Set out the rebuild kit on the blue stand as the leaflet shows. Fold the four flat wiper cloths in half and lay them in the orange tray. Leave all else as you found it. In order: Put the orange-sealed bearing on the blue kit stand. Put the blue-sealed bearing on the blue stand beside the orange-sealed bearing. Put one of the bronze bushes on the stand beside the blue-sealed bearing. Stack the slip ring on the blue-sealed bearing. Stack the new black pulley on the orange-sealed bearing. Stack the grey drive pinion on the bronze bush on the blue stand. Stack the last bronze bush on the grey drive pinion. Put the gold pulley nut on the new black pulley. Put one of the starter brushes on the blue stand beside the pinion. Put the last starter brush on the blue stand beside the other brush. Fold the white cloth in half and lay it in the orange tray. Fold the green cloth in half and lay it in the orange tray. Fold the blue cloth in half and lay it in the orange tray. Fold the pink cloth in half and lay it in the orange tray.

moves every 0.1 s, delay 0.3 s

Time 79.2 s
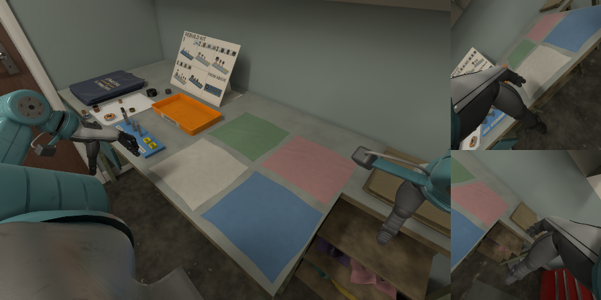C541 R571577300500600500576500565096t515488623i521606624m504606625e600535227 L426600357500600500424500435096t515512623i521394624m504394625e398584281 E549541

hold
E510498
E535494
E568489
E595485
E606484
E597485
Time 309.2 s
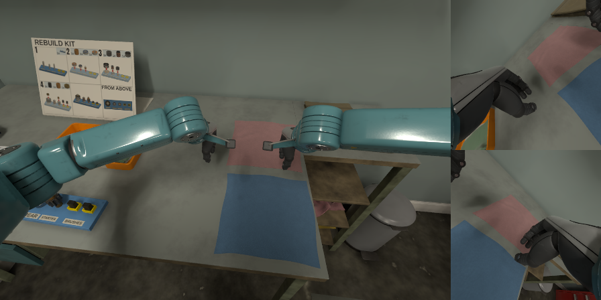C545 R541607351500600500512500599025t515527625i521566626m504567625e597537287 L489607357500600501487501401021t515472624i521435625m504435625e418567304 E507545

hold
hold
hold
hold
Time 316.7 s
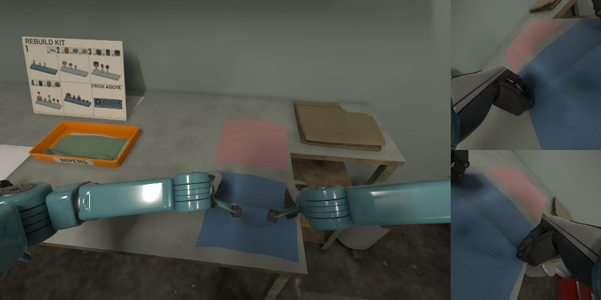C544 R544631326499600500514500599003t515533624i520547624m504553624e604551281 L492631334500600501486501401009t516465623i521431625m504451625e416581296 E507545

Rm500499500 Lt500495500i500507500
R500500500 L500500500500500500500t500494500i500502499
hold
Lt500494500
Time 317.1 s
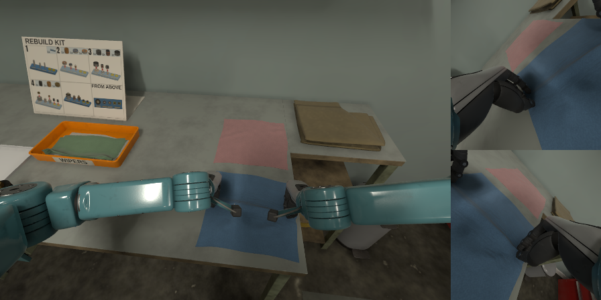C544 R544631326499600500514500599001t516533623i522546624m504552624e604551281 L492630334500600501486501401004t515463625i521432626m504454625e416580296 E507545

Lt500494499
Lt500494499
Lt500495498i500502500m500502499
L500499501t500500499i500501500m500498500
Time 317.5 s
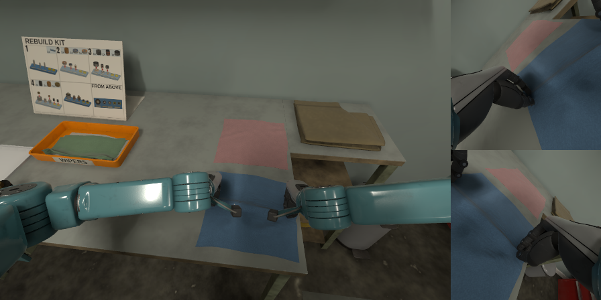C545 R544631326500600500514500599000t516533623i522546624m504551624e604551281 L492630334500600501486501401000t516459625i521434625m504453626e416581296 E507545

L500497501t499513500i500494500m500490501
L501495500499500500500t499521500i500488500m499475500
L501495500t499526500i500487500m500469501
L501497500m500479499
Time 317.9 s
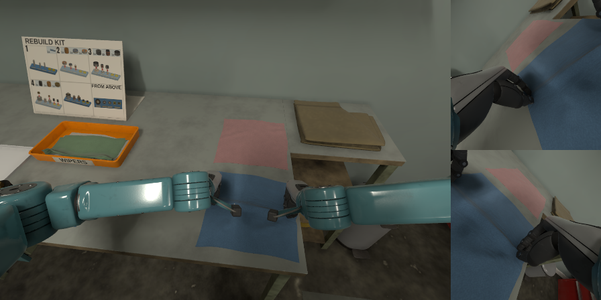C545 R544631326500600500514500599000t516533623i522546624m504551624e604551281 L492630334500600501486501401000t516457624i521435625m504451626e416580296 E507545

L500499500
hold
hold
Lt500501500
